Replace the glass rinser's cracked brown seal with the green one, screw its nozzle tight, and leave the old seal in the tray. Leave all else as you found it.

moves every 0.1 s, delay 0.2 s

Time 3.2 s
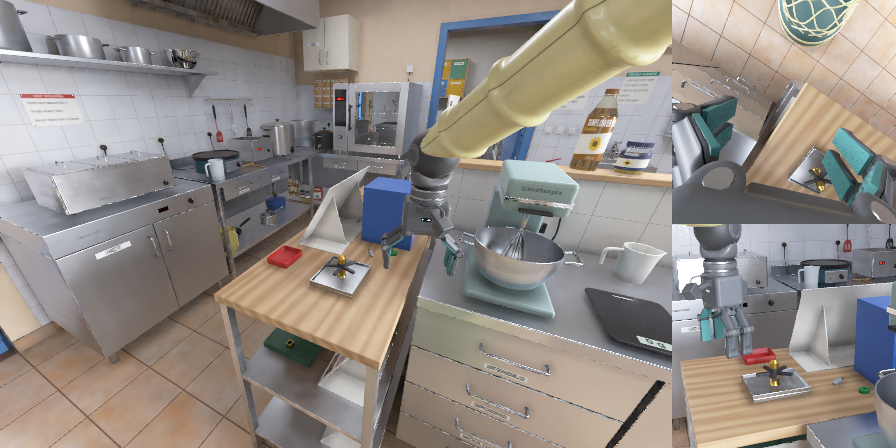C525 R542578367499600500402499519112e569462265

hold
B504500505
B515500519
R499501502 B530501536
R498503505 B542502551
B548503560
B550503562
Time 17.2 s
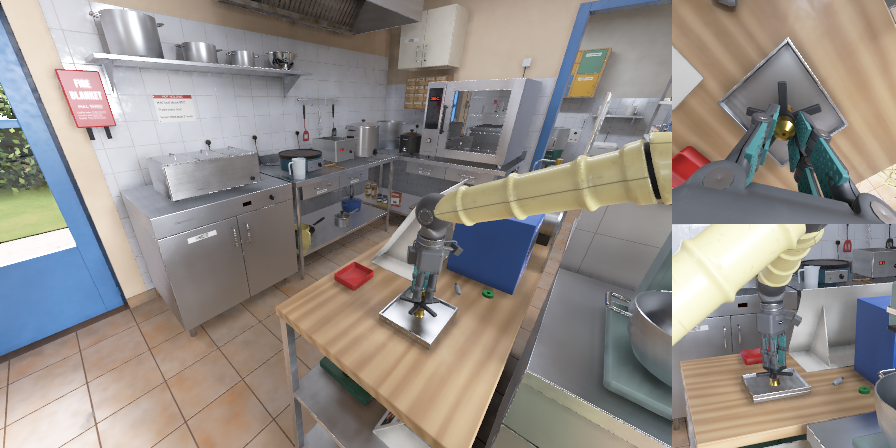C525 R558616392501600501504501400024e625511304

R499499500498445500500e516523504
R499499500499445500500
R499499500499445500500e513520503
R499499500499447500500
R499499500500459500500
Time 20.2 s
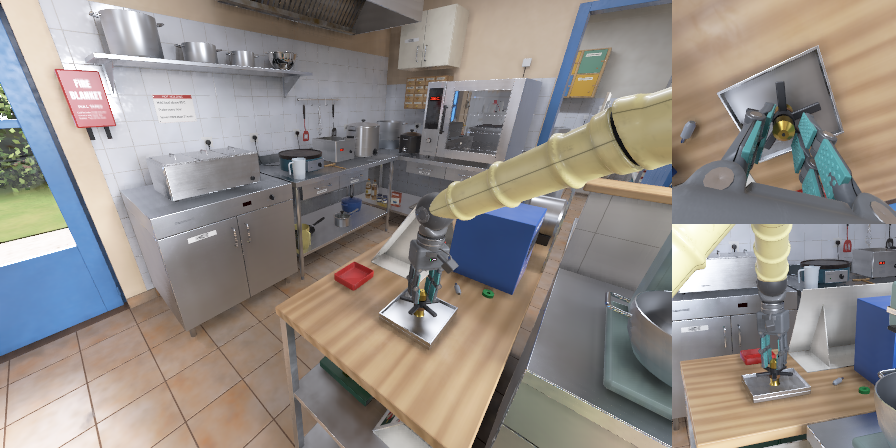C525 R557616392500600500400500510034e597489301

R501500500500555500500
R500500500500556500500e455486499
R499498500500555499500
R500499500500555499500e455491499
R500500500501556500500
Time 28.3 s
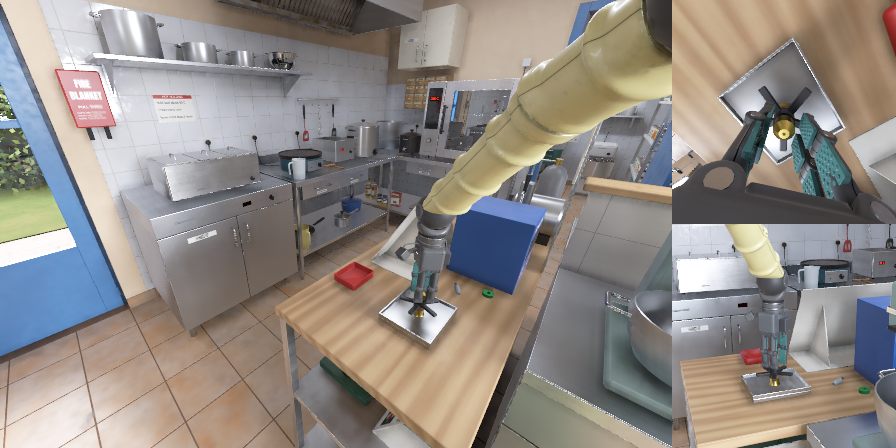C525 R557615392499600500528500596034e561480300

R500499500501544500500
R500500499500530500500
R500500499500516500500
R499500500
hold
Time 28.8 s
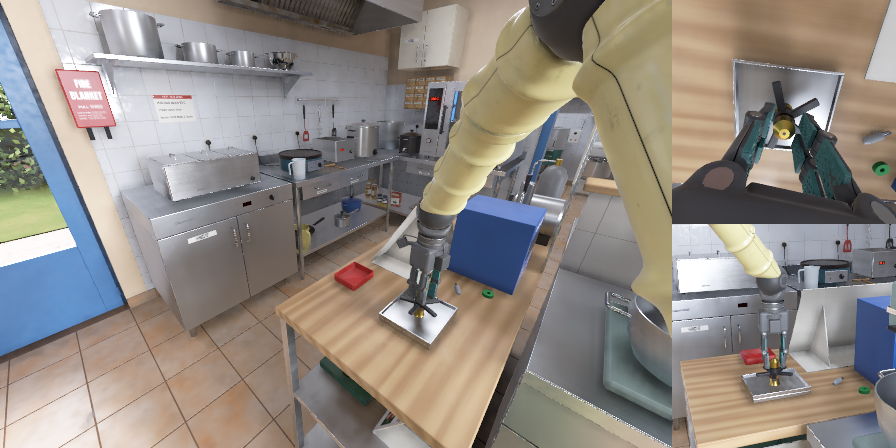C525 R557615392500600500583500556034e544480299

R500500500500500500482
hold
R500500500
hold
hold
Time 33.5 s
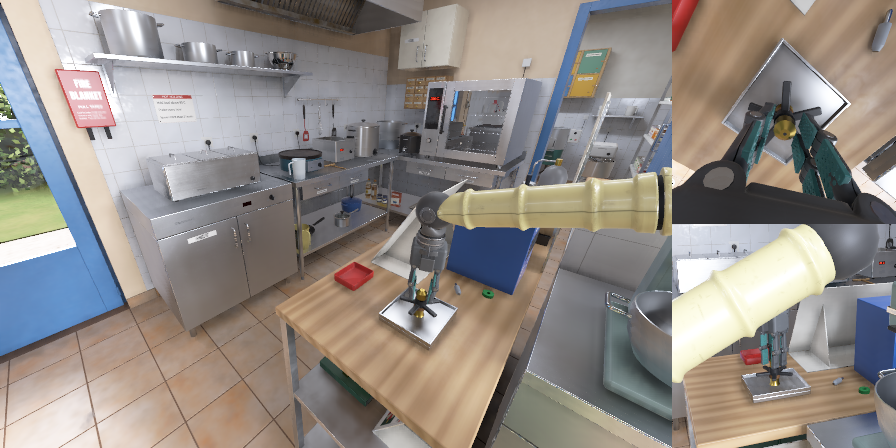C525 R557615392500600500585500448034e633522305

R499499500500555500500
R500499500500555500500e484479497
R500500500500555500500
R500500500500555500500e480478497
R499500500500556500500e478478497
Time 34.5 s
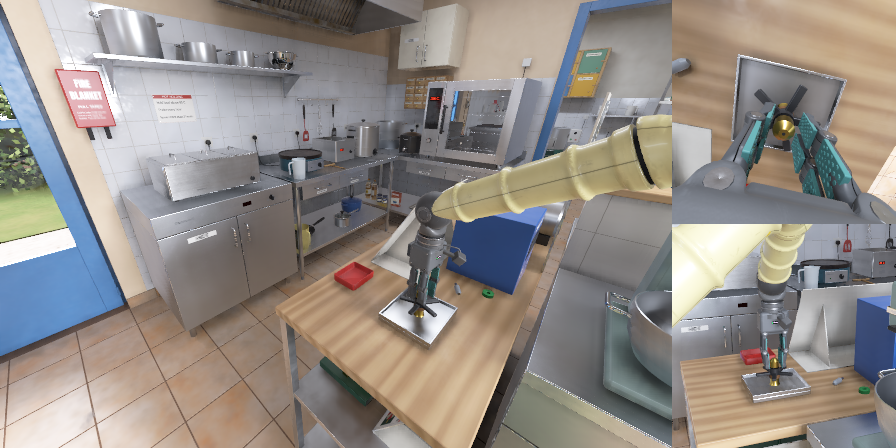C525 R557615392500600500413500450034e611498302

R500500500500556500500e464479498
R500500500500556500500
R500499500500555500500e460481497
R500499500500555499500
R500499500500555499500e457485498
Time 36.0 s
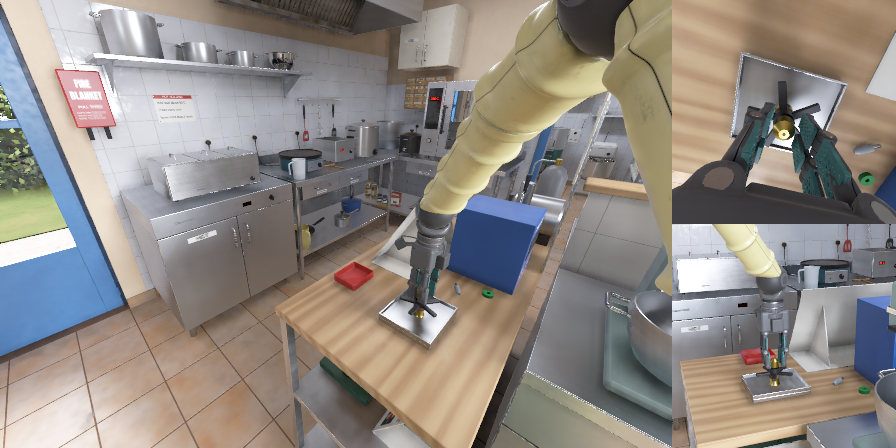C525 R557615392500600500578500563034e548480300

hold
R499499500500499500482
hold
hold
hold
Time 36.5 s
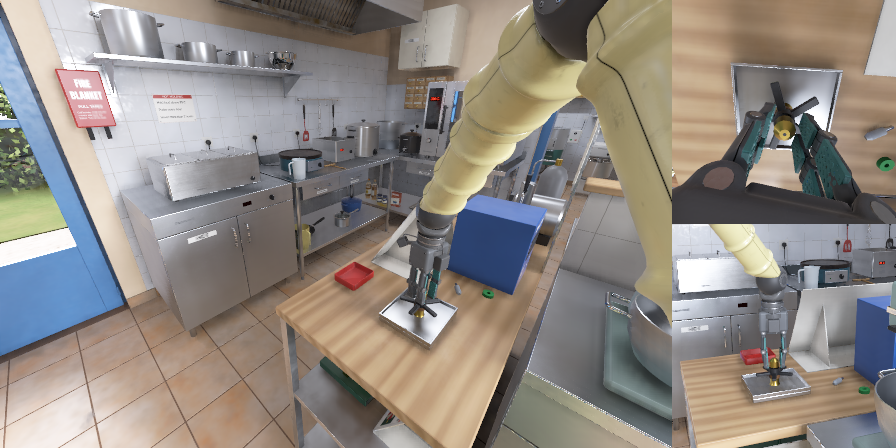C525 R557615392500600500583500555026e546480299

hold
hold
R499500500500488500500
R499500500500474500500
R500501500500460500500
R500501500500451500500e544499499
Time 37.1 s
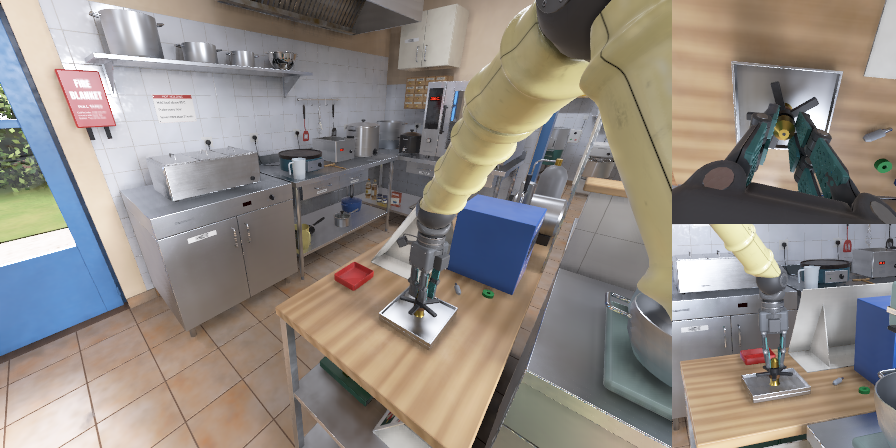C525 R557615392500600500576500565024e550480299

R500501500500446501500
R500501500499445501500
R499501500499445501500
R499501500499445501500e550510502
R499501500499446501500
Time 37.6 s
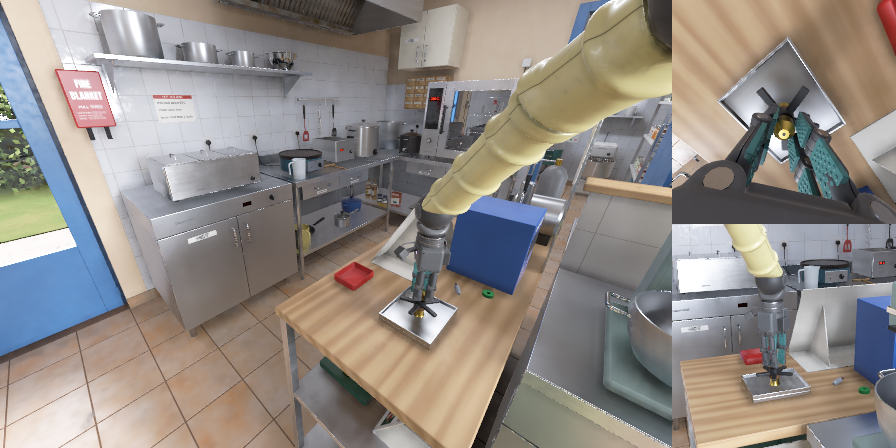C525 R557615392501600500494500600024e572481299

R499501500499446501500e549516503
R499501500499445500500
R499501500499445500500e545520504
R499501500499445500500
R499501500499446501500
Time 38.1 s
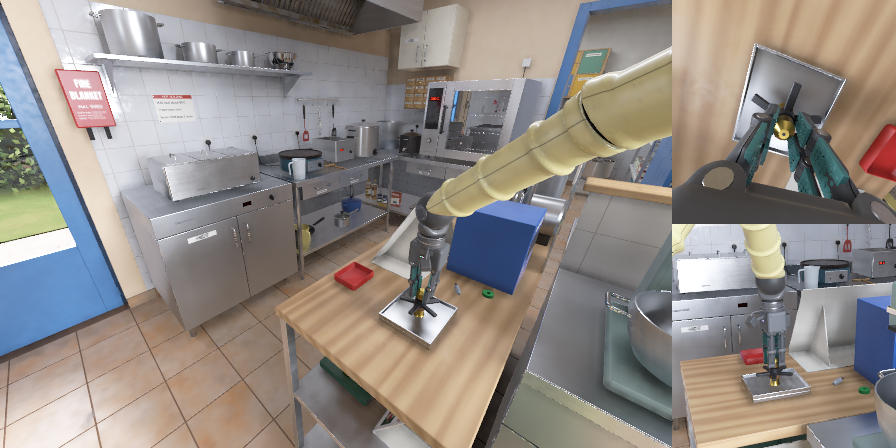C525 R557615392501600501412500548024e596488300

R499501500499445501500e538525504
R499501500499445500490
R499501500499445501500e534526504
R499501500499446501500
R499501500499445501500e529527504
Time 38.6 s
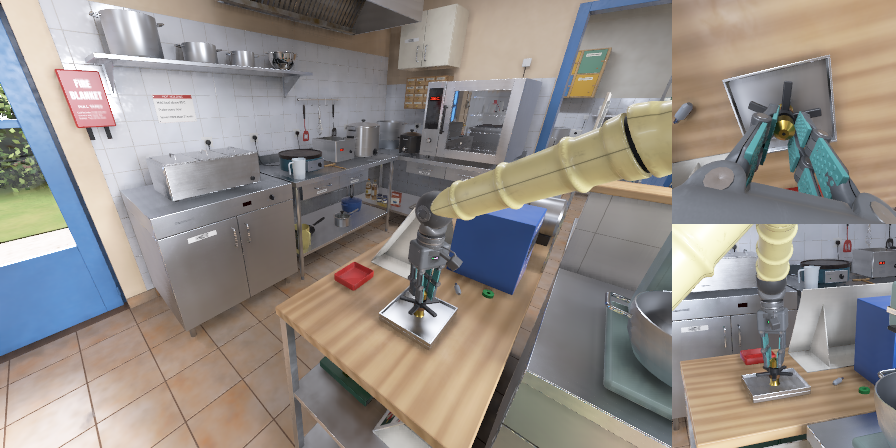C525 R557614392501600500412501452024e614500302

R499501500499445501500
R499500500499445501500e525526504
R499500500499445501500
R499499500499445501500e520524504
R499498500499448500500
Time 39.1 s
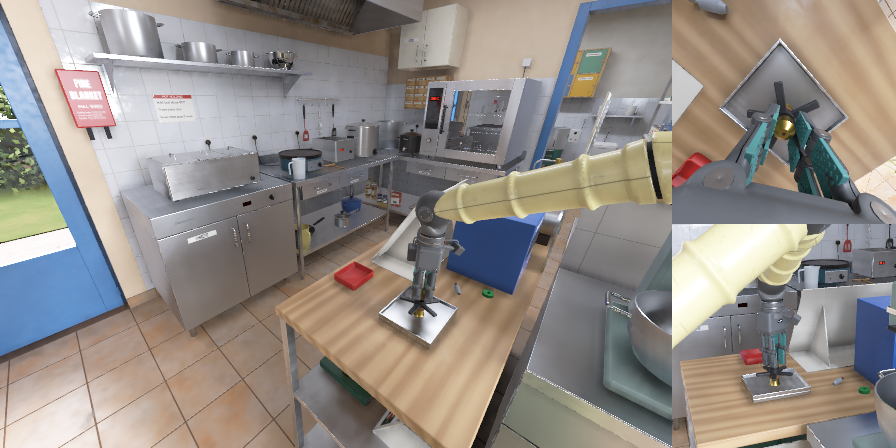C525 R558614392500600500494500400024e627512304

R499498500500460500500e512516502
R499498500500473500500
R499498500500486500500
hold
hold
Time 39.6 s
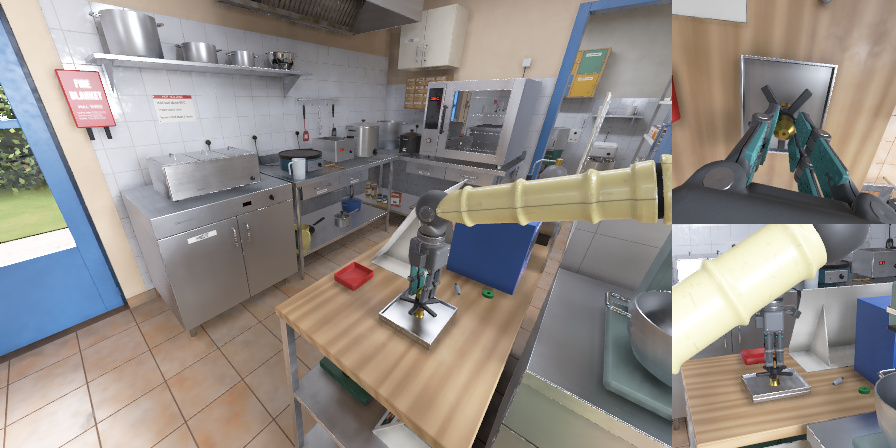C525 R557614392500600500563500422024e632519305

R499491500500505500500
R498482500500510500500
R493478501500515500500
R487482502500518500500e488488501
R478491505500519500500e482491508
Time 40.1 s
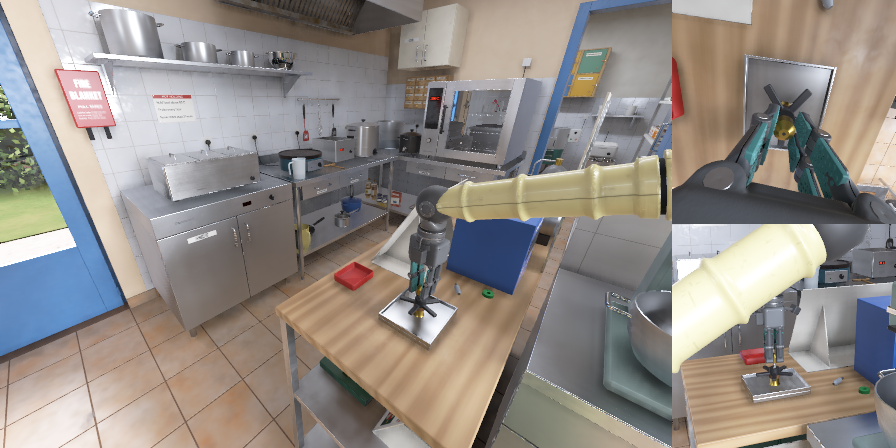C525 R556608392500600500553500415024e630515304

R470499507500519500500
R466504507500519500500
R465505507501519500500
R466504508501519500500e470494515
R467505508501519500500
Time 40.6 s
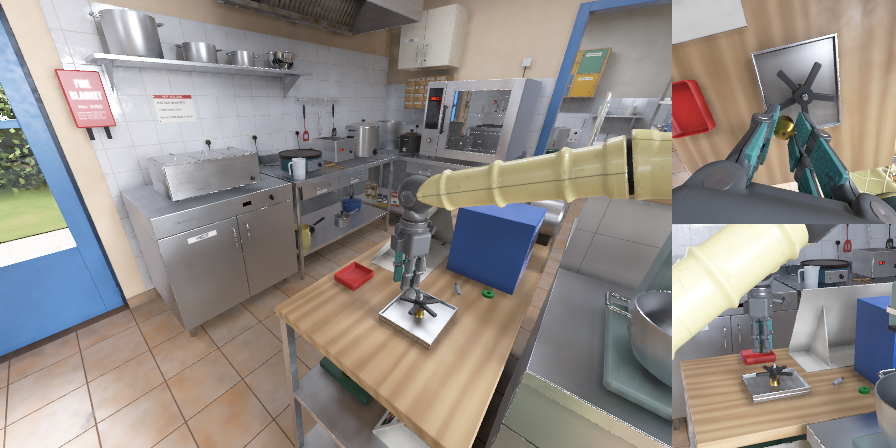C525 R543607395500600499523499403024e616510310

R469507507500518500500
R471509506500518500500
R474512505501519501500
R478515505501519501500e478500510
R482518504501519500500e480503511
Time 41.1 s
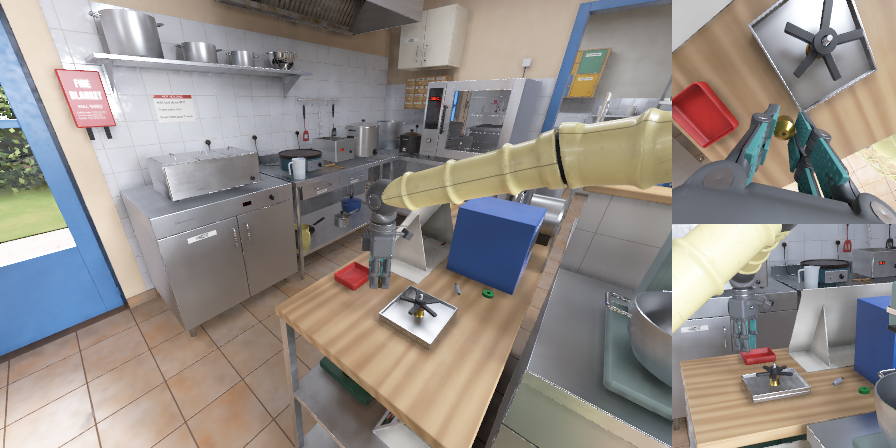C525 R526611399500600500489500401024e600507317

R485522503500519500500e480503510
R488525502500518500500e481503509
R493527501500518500500e484504509
R497525500501516500500e488504507
R498522500501512500500e491504506
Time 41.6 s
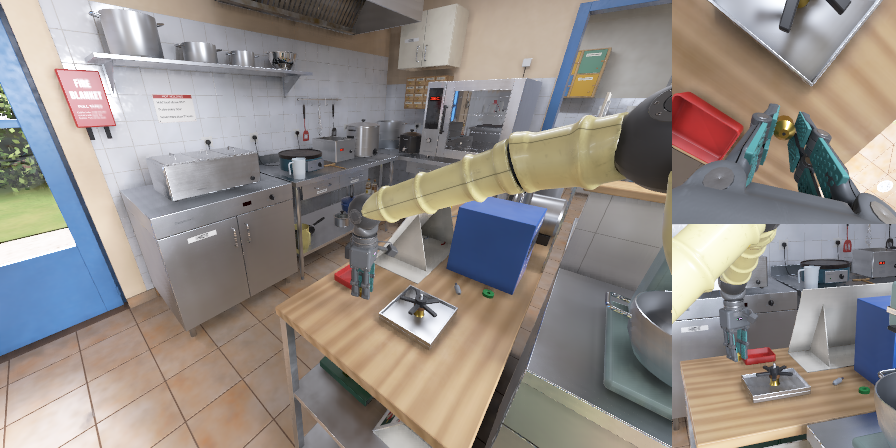C525 R518622401500600500455500411024e589509323

R499517500500506500500e495505505
R500512500500502500500
R500507500
R500503499500500500526
hold
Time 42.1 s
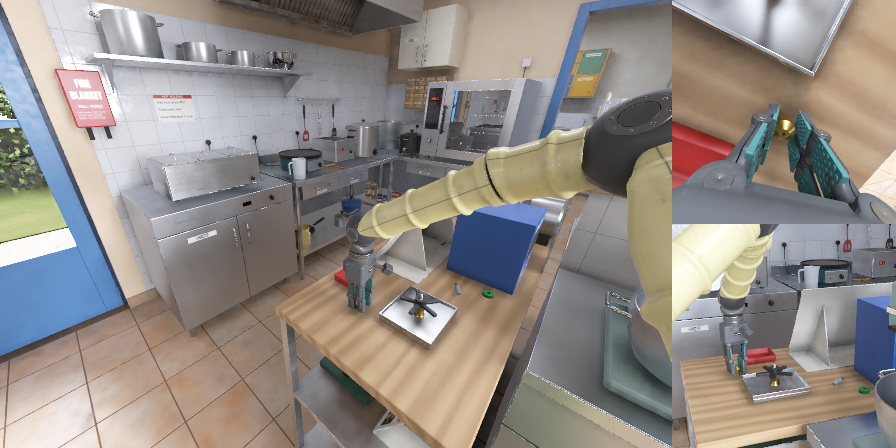C525 R517632401500600500442500419024e586511325

hold
hold
R499499500
hold
hold
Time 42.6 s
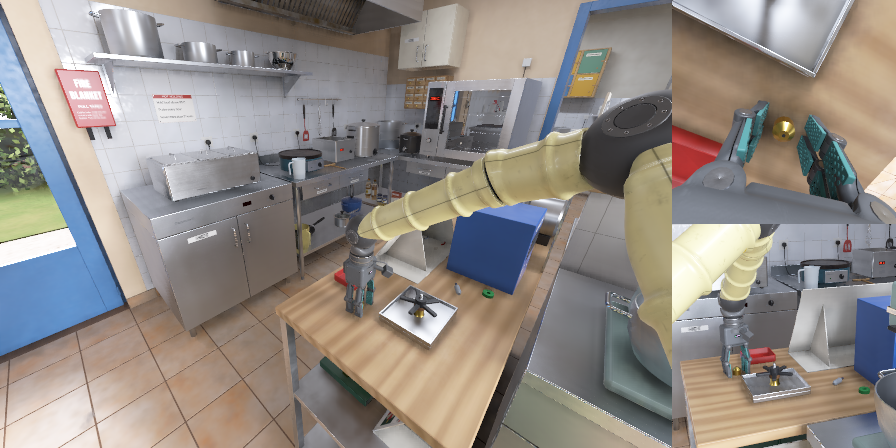C525 R517633401500600500442500419050e586512325

hold
R500492500
R500482500
R501469499500501500500
R503460499500502500500
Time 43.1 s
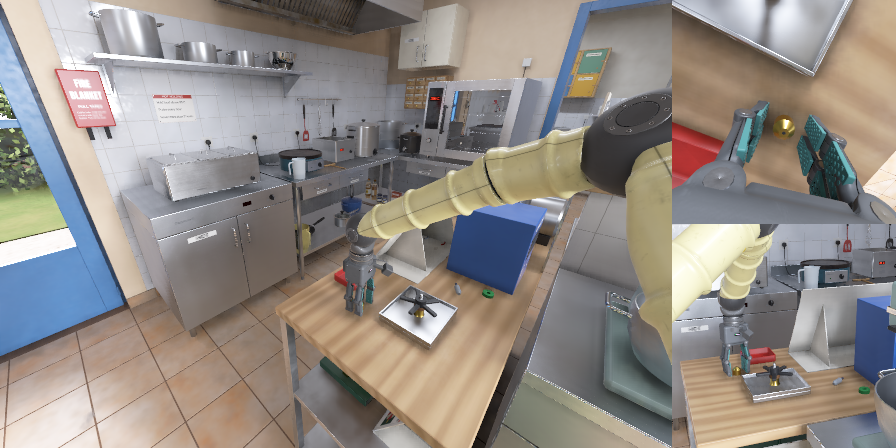C525 R517629401500600500442500419050e587510324

R512457497500502500500e515482481
R522460495500502500500e523484479
R535472493500502500500e529487478
R544485491500502500500e532492478
R548496489e535496479
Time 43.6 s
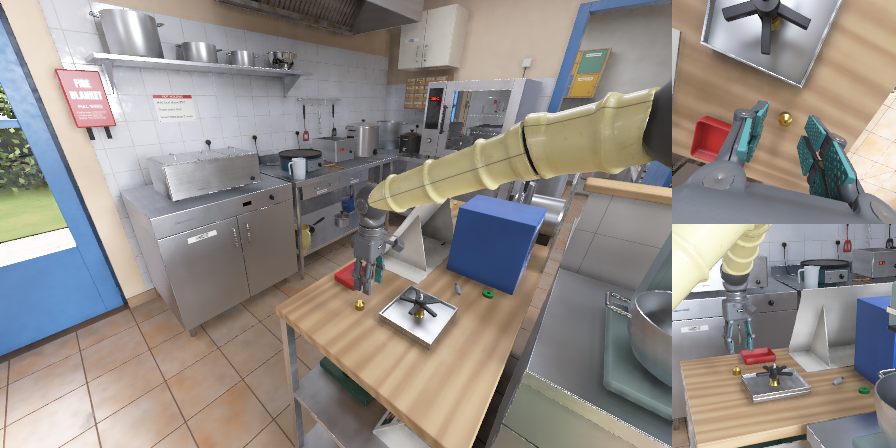C525 R526610399500600501439500421050e595501314

R549501489499502500500e534499480
R547502490e532500481
R542501491e528501482
R532501493500501500500e521501486
R521501495e514501491
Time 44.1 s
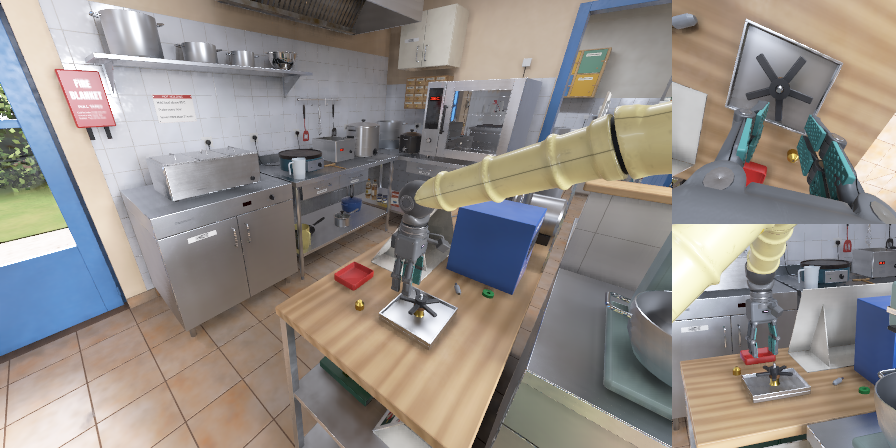C525 R551609393499600500437500422050e613500303

R510501498
hold
hold
hold
R500506499
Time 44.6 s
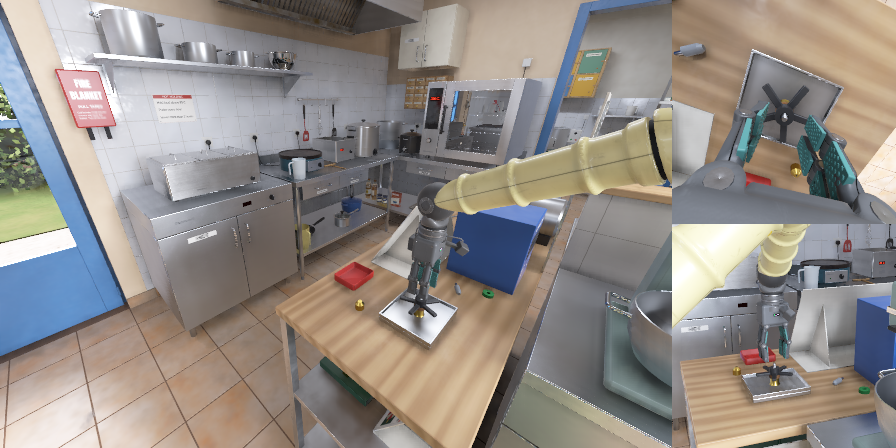C525 R557609392499600500436500423050e617501301

R500513499
R500518500
R500519500
R500515500
R500510500
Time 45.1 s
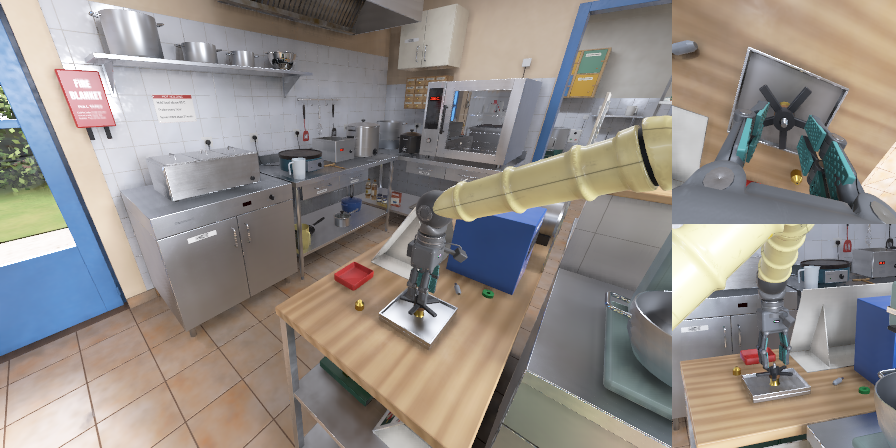C525 R557617392500600500436500423050e616502303

hold
hold
R500499500500500500473
hold
R499500500
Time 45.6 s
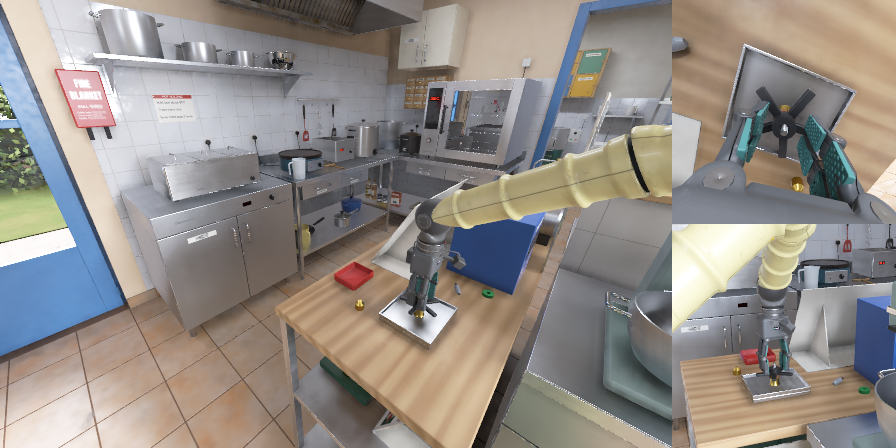C525 R557619392500600500436500423050e616503304

hold
hold
hold
R500500500500500500494
hold
hold
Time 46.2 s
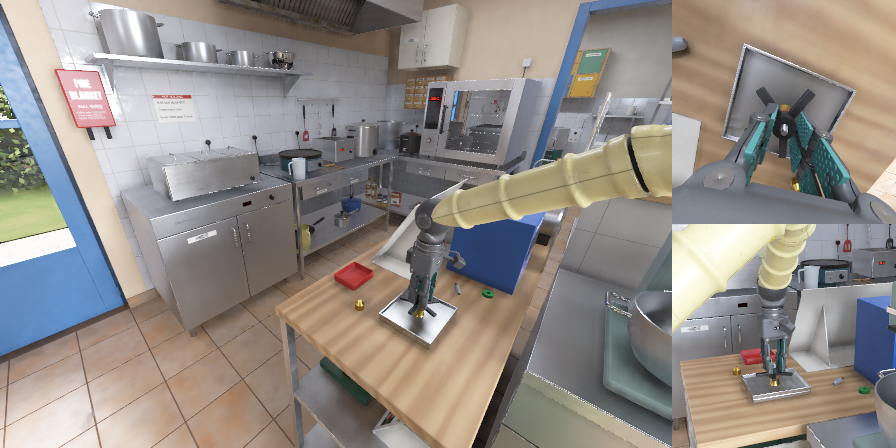C525 R557619392500600500436500423027e616503304

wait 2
R500492500e502499497
R500482500e502495494
R500472499e502491490
R498468498e501489489
R491473490e498488488
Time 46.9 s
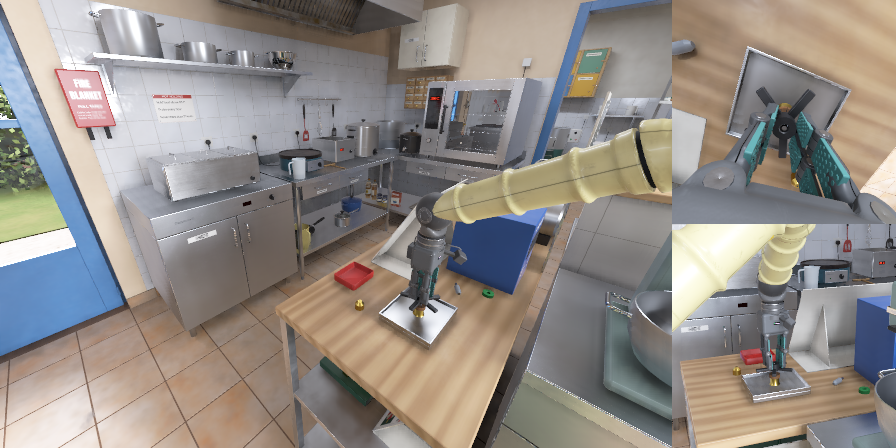C525 R557612392499600500436500423027e617501301

R482481482e494486489
R472493472e490485491
R466503465e487485493
R464510462e486487495
R465512463e484489497
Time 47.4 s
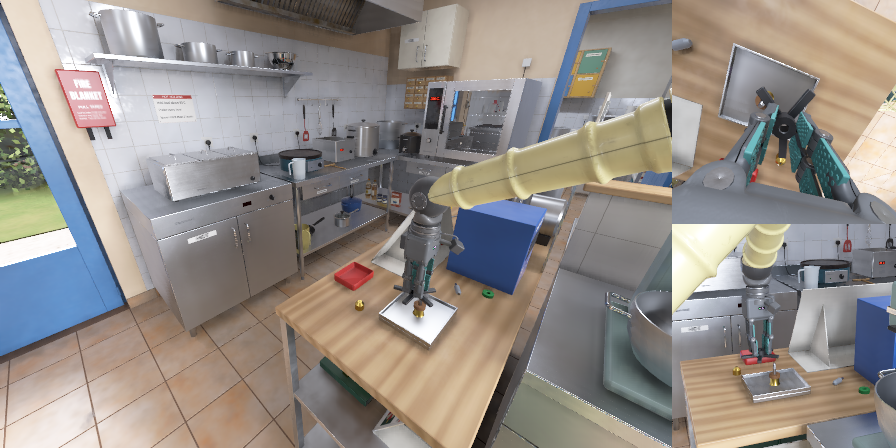C525 R546605381500600501436500423027e613493296

R467519466e483492502
R471528470e482497509
R479537478e483503515
R488540487e485508519
R495533495e490509516
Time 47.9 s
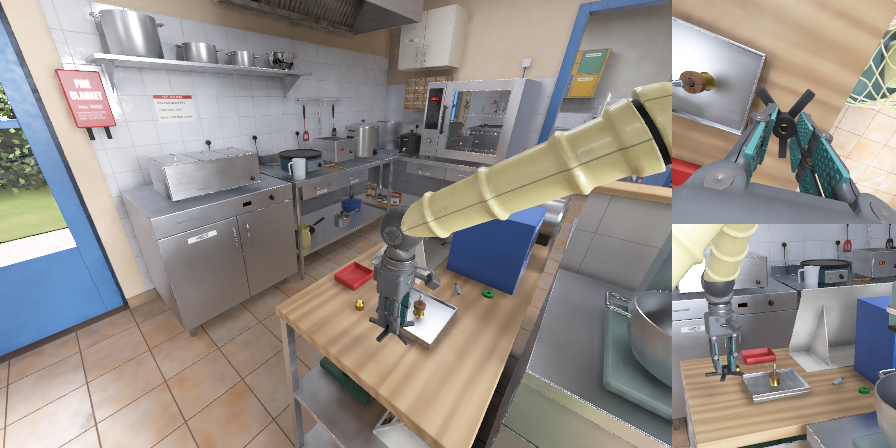C525 R531618364500600500436500423027e604490298

R498524498e493508512
R500515499e496506508
R500510500e497504506
R500506500e498502504
R500503500500500500523e498501502
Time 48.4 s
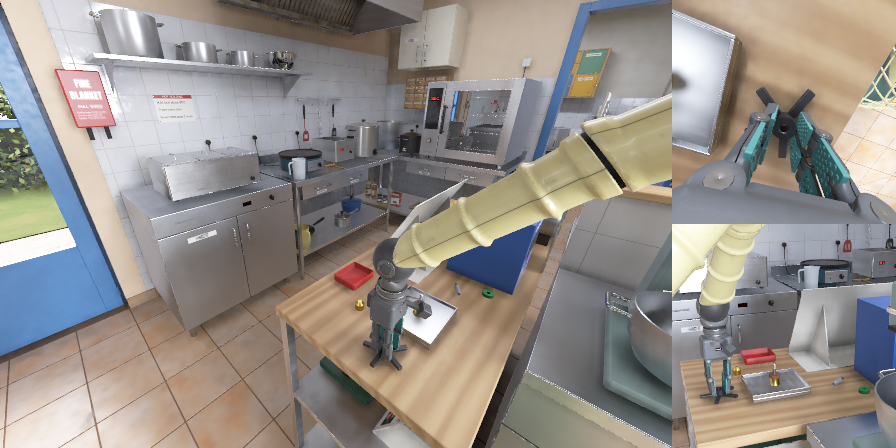C525 R529630362500600500437500423027e600494304

Re499501501
hold
hold
hold
hold
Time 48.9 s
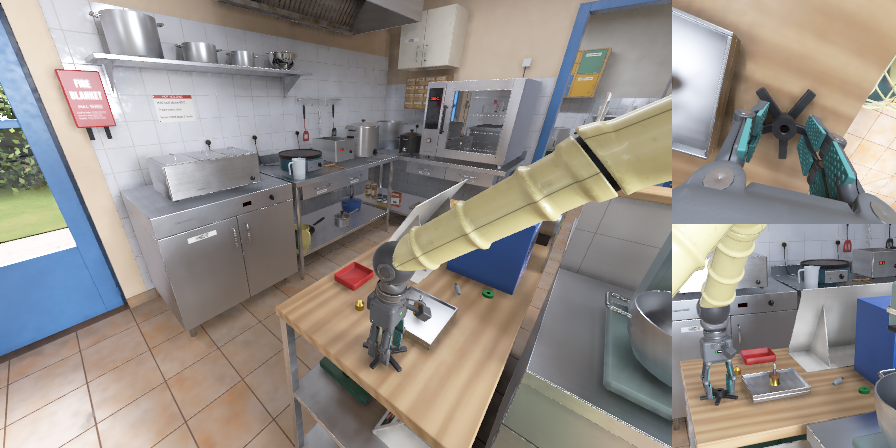C525 R529631362500600500437500423050e600494305

R500493500
R500484500
R500471501e508491485
R502462503e512490481
R509459510e516493482
R517464518e518498486
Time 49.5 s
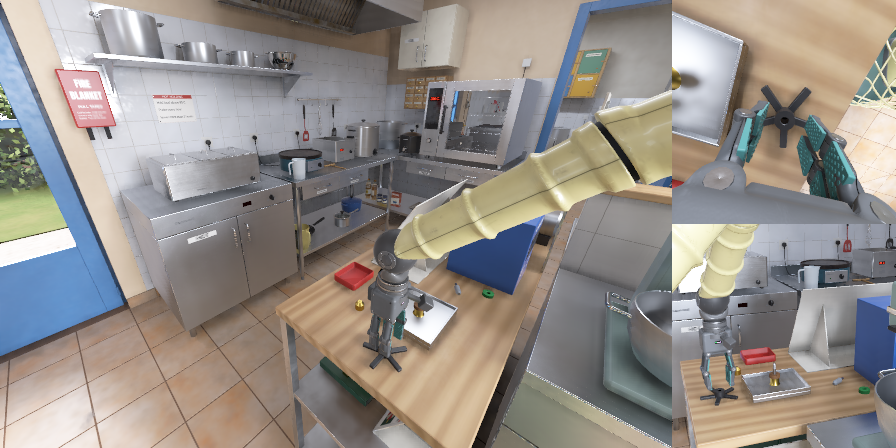C525 R530619363499600500436500423050e603490299

R525476527e518505494
R531488533e517511501
R534497536e515515507
R534502536e514516509
R532503533e511516509
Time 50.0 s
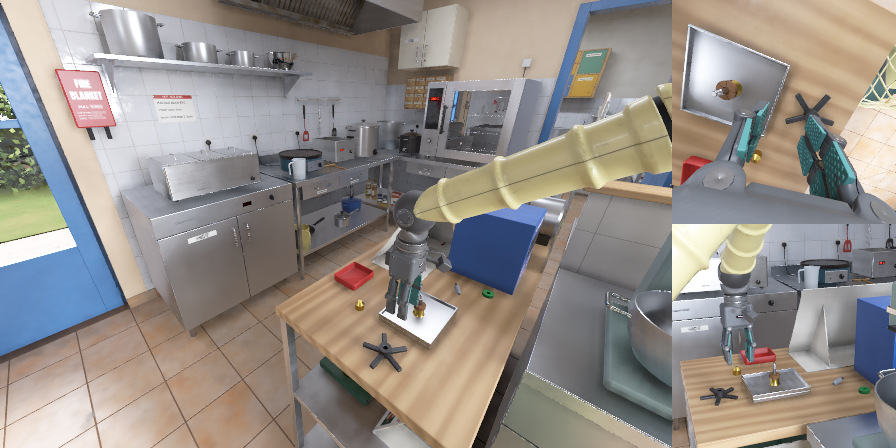C525 R543608377499600500437499423050e612493296

R528503530e509514509
R522501523e506510507
R514501515e503506505
R506500507e501503502
R501500502e499501500
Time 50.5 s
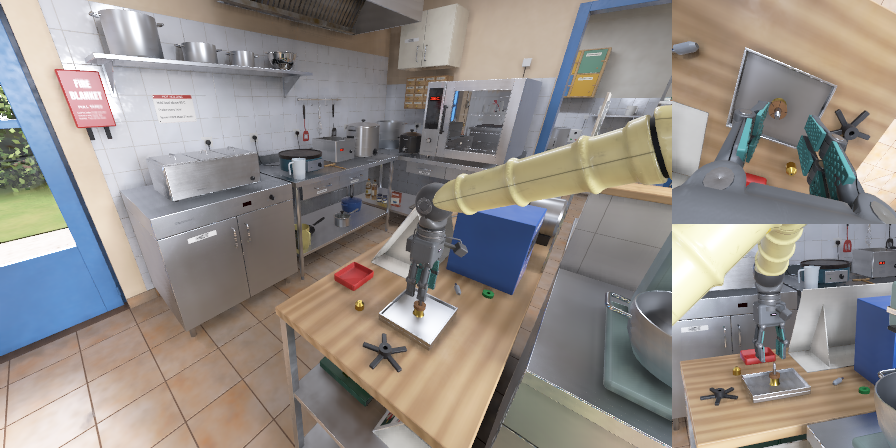C525 R557610391499600499436499423050e617500300

Re499500500
hold
hold
hold
R500509500
R500519500
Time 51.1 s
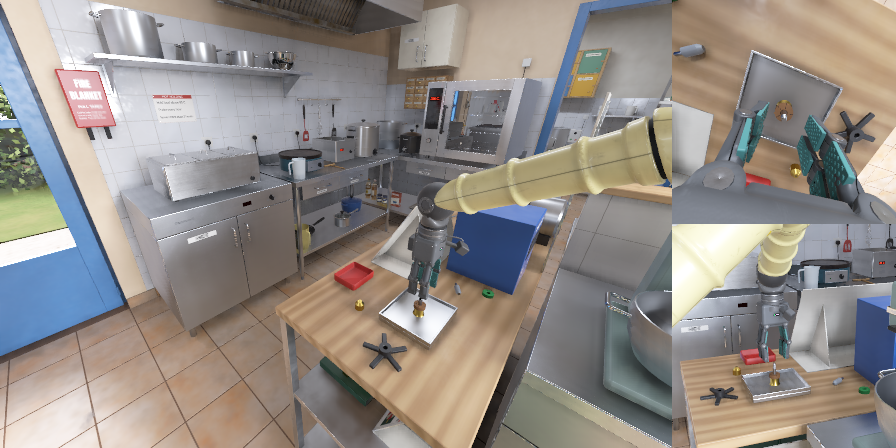C525 R557609392500600500436500423050e617500301

R500527500
R500528500e499511511
R500523500e500510509
R500515500e500506506
Re500502503
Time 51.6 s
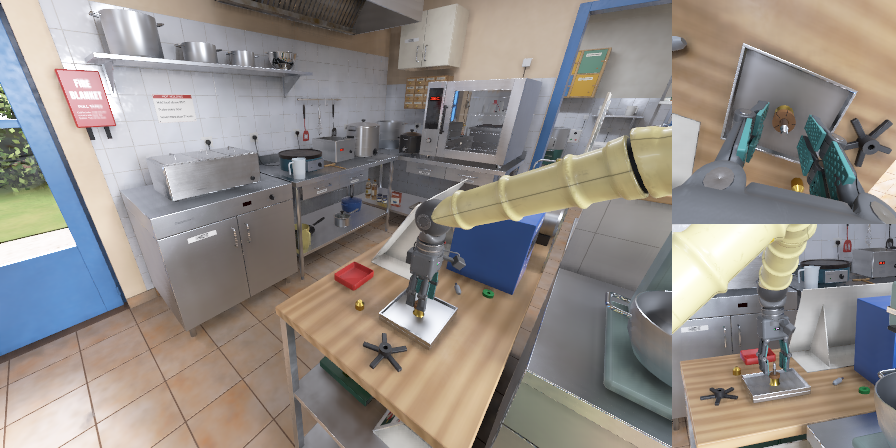C525 R557622392500600500436500423050e616505305

R499501500
hold
R500500500500500499475
hold
R499499500500500500500
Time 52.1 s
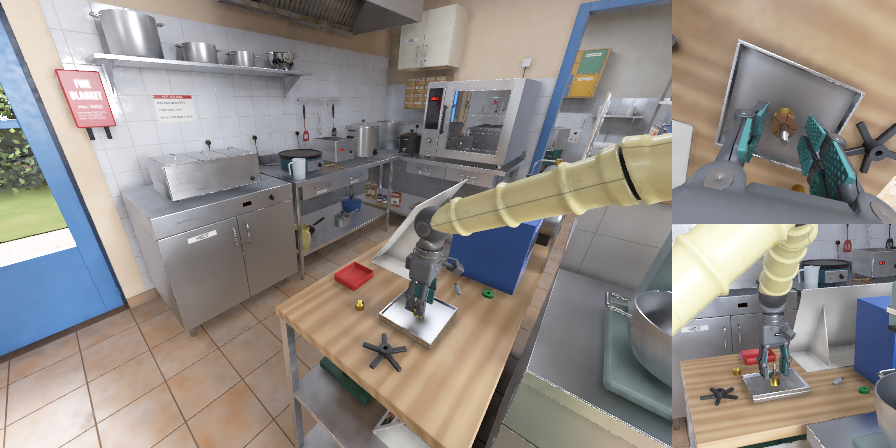C525 R557624392500600500436500423049e616505306

hold
R500500500
hold
R500500500500500500494
hold
hold
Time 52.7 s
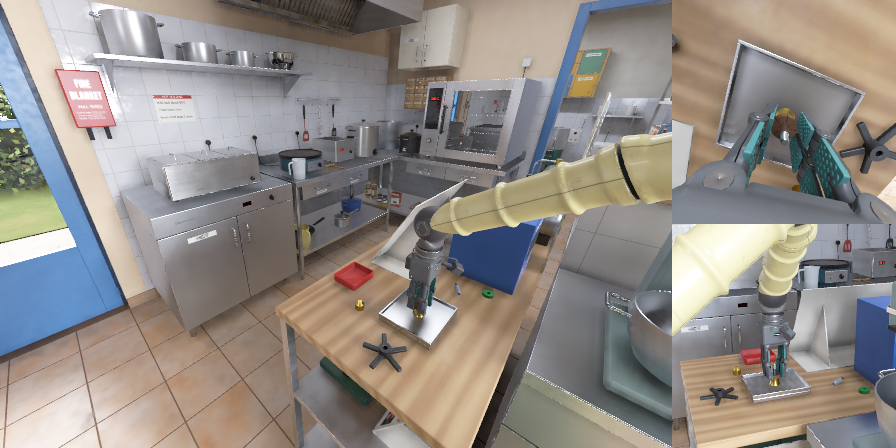C525 R557624392500600500436500423029e616505306

hold
hold
R499491500
R499481500
R500471499e503491489
R499466500e502490488
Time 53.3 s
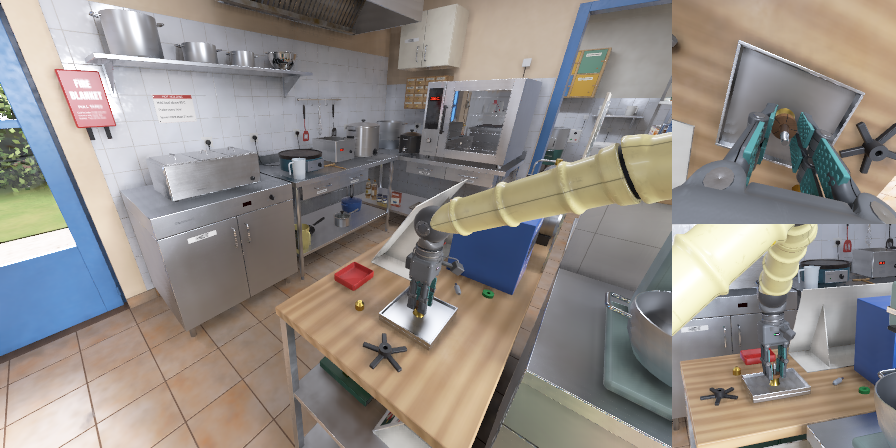C525 R557621392500600500436500423029e616504304

R494467506e496491494
R486474514500501500500e488495504
R474487526e476502519
R466500535500501499500e466510531
R461507539500502500500
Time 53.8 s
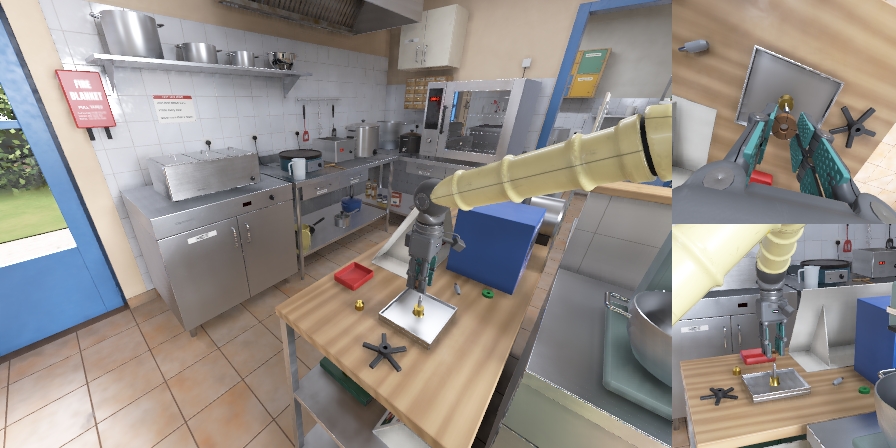C525 R553606396500600500436500423029e611501305

R461507540
R461506540501502500500
R460506540e460521531
R460507540501501500500e461524530
R462508539501502500500e461526528
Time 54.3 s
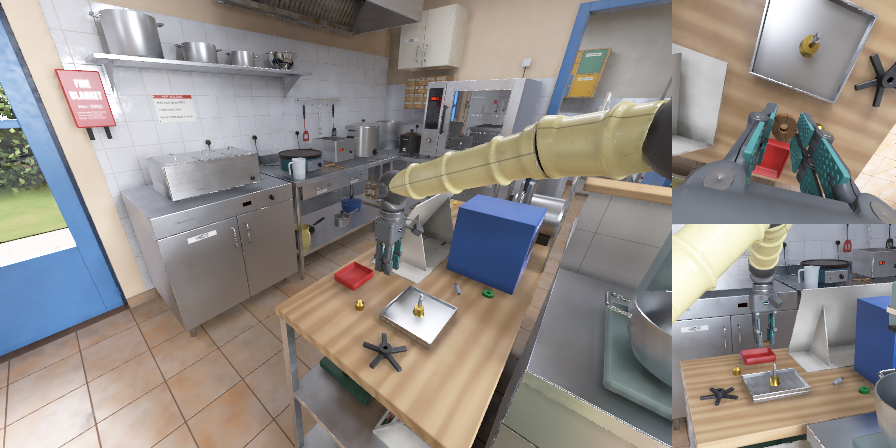C525 R533608417500600499434499425029e590510323

R465514535
R470521530501501500500
R482523519502501500500
R493521508
R500511501
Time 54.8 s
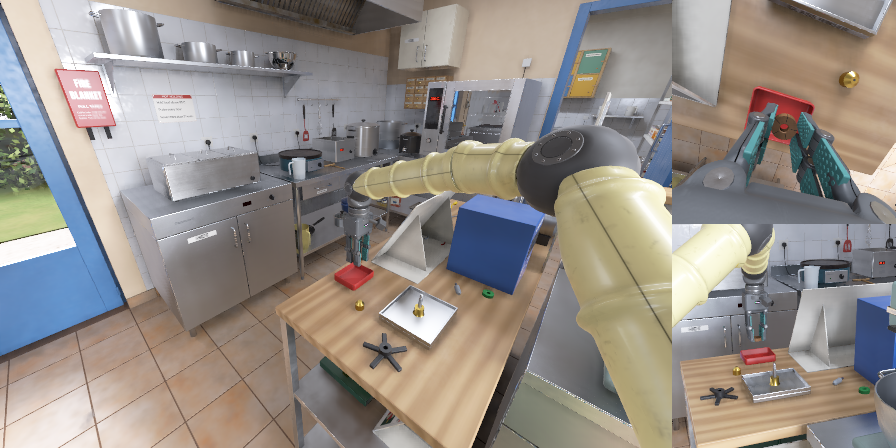C525 R515616435500600499432499427029e572524336

R501503500
hold
hold
R502508499
R505516499500501500500
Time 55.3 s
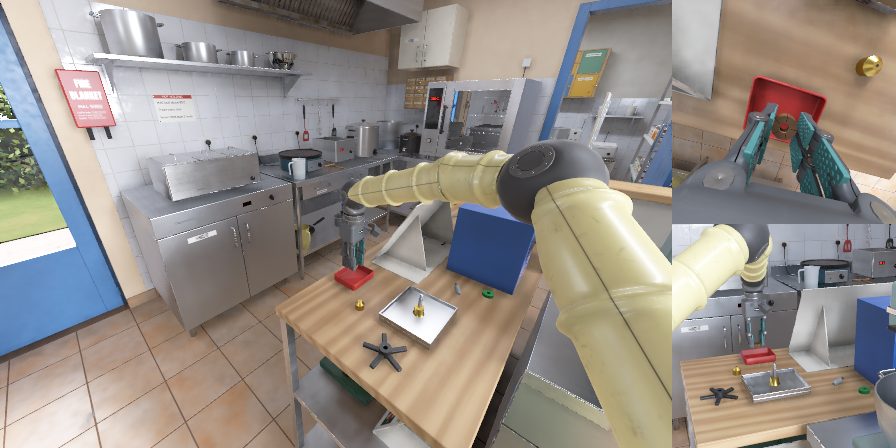C525 R514620436500600500432500427029e571525336

R504521499
R502520499
R500516499e502510505
R500511500
R500507500
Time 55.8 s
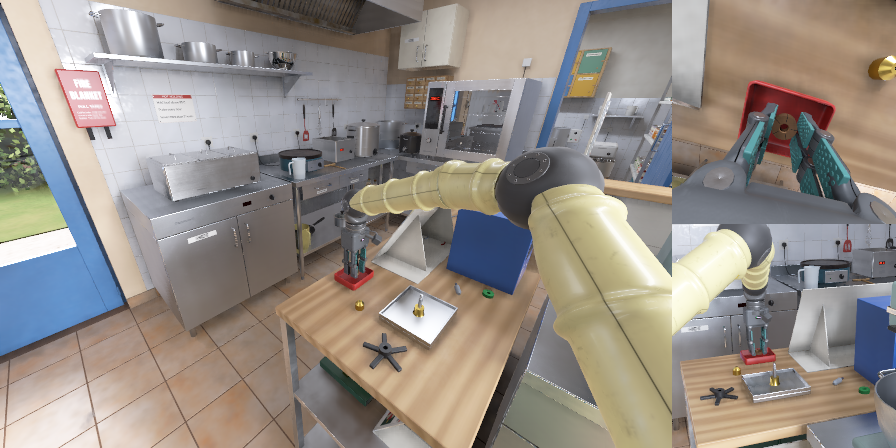C525 R516629436500600500431500428029e572529338

R500503500500500500514
R500501499500500500509
R500500499
hold
hold
